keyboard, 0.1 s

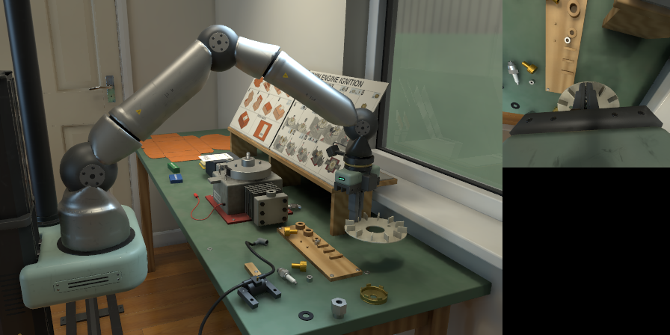R 249 431 1021, 1 100 0, 78 0 62, 2. Base. Camera 539, 0 29 96, 100 0 0

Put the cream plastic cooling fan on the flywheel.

> a18 r12 w14 x2
